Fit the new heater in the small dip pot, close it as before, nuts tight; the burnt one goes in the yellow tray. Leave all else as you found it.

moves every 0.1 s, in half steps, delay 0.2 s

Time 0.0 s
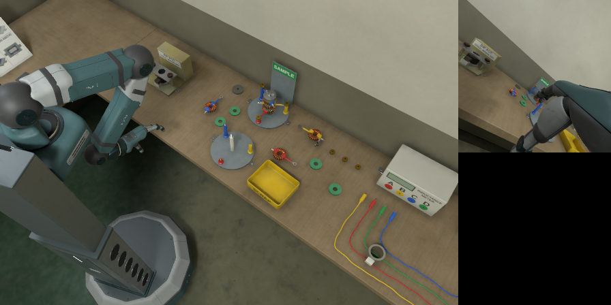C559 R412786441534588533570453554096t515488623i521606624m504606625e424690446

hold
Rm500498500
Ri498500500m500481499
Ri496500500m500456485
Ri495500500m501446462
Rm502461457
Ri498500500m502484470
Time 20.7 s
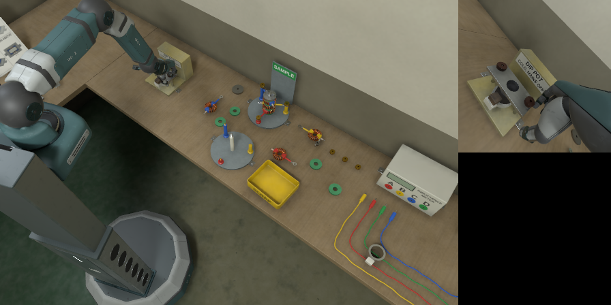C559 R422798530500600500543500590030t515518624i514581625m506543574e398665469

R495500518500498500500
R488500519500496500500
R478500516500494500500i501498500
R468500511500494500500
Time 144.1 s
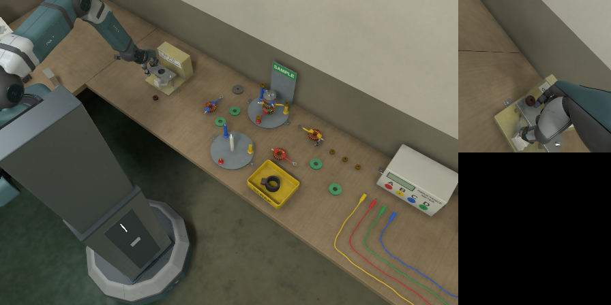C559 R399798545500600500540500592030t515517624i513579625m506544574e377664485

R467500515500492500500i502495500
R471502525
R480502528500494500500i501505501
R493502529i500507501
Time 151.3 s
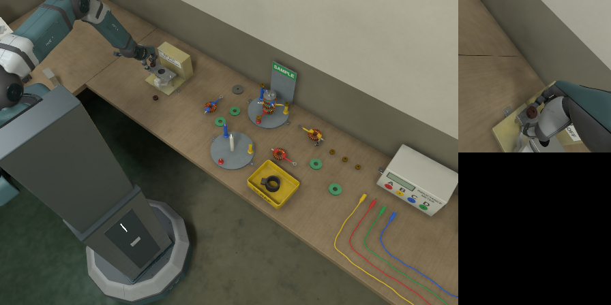C559 R402798551500600500540500592020t516524624i515573626m506544574e377667486

Ri500498499
hold
R504500502i500501500
R514500510
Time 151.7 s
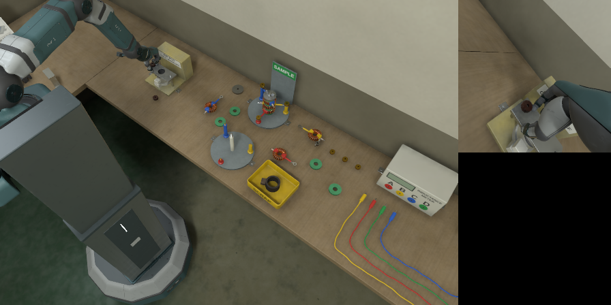C559 R402798550500600500540500592018t515524624i515569625m506544574e378667485

R521500520500502500500
R515500529500500500500
R501500533500498500500
R482498531500494500500
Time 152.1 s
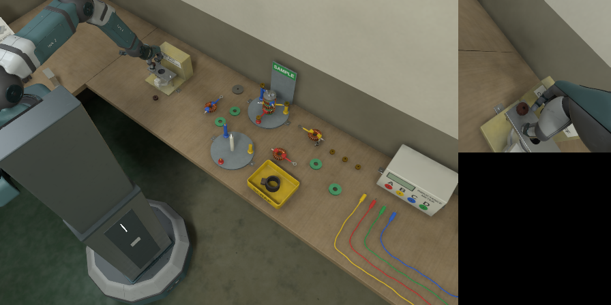C559 R405798554500600500541500591018t515524624i515570625m506544574e378670485

R468500524500494500500
R460500520500492500500
R455500516502492499500t507504500
R457498505502494499500t509508499
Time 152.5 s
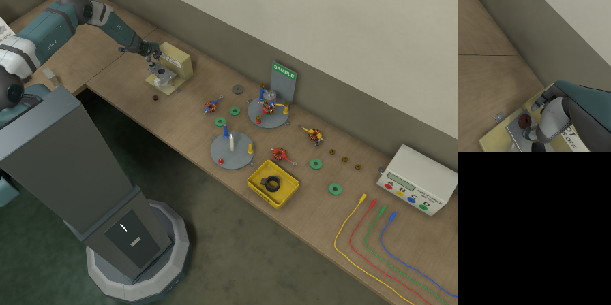C559 R400798558500600499536501593025t509517625i515570625m506544574e375672487

R467498486t506509499
R484500470t501502500
R500498464500502500500t498499500
R518500469500506500500
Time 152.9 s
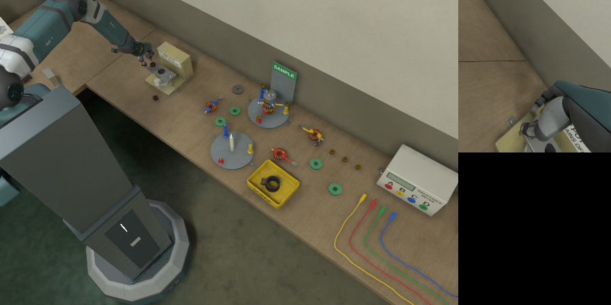C559 R393798557500600500534500594017t517525624i515570625m506544574e373669488

R529502475500508500500
R541500482500508500500
R548500482498508501500
R543502493498508501500i499492499
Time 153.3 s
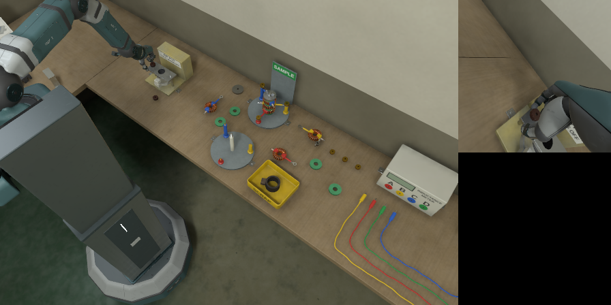C559 R399798552500600500538499592022t515523624i516576626m506544574e376667486

R532500512i500493499
R517500529i500498500
R502500535500498500500i500501500
R484500530500494500500
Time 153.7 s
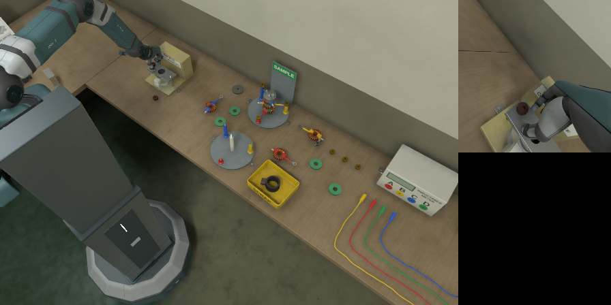C559 R405798554500600500541500591018t515523624i515569625m506544574e378670485

R470500523500492500500
R460498520500492500500
R453498517502492499500t506504500
R457500505502494499500t508508500
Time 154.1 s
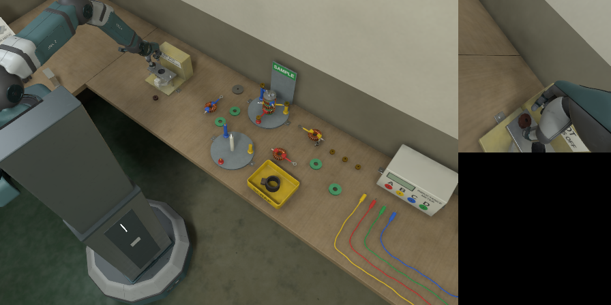C559 R400798558500600499537501593025t509517624i515570625m506544574e375671487

R471500488500496500500t506508500
R494500480500500500500t501502500
R518498483500504500500t499499500
R539500483500508500500
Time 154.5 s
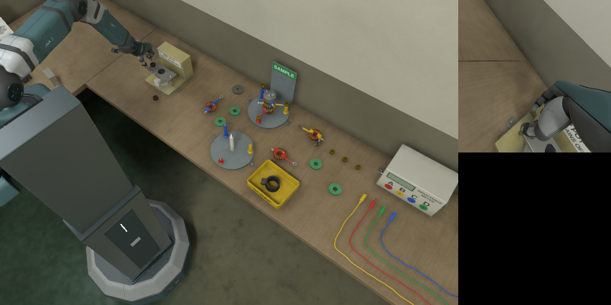C559 R394798558500600500534500594018t517525624i515570625m506544574e373669488

R550500481500510500500
R547500480500510500500t499500500
R533498485500508500500
R519500492
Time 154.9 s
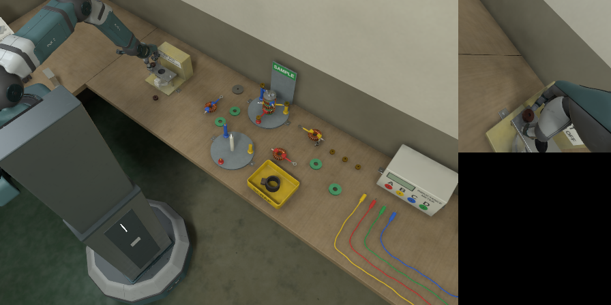C559 R403798554500600500539500592019t516523624i515570625m506544574e377669486

hold
hold
hold
R502484499t500494500i500505500
R501468494
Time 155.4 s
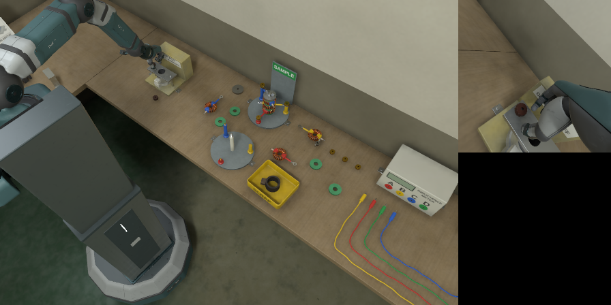C559 R405798553500600500541500591019t515523624i515570625m506544574e379669485

R497464471500502500500
R497470442500504500500
R496482416500506500500
R496494401500508500500
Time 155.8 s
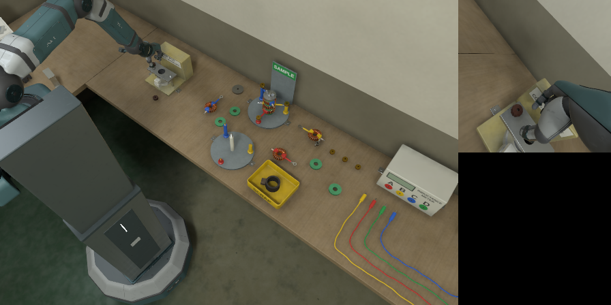C559 R405793549500600500542500591027t515518624i515575625m506544574e380660484

R497512403498508501500
R498528415498508501500
R499552433498506501500
R499568452500504500500
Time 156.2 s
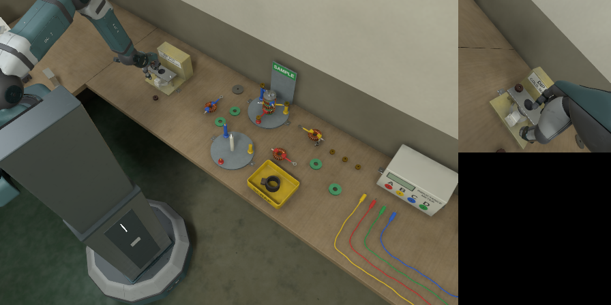C559 R404793530500600500547500588027t515518624i515575625m506544574e383656481

R500570468500502500500
R500560478500502500500
R499534488
R501512497
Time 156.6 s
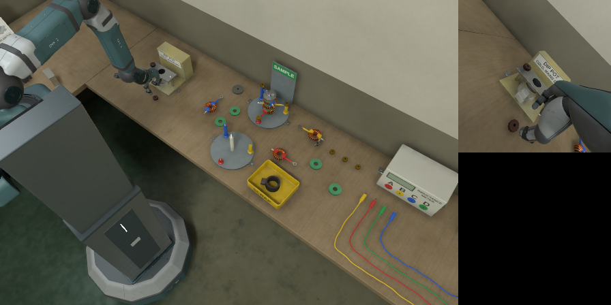C559 R404806521500600500549500587027t515518624i515575625m506544574e386667481

hold
hold
hold
R494510502
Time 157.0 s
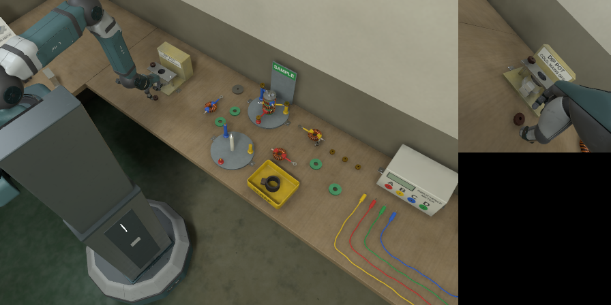C559 R404809520500600500550500587027t515518624i515575625m506544574e386669481

R488522503500498500500
R488530503
R492530503500498500500
R497526502
R497520499
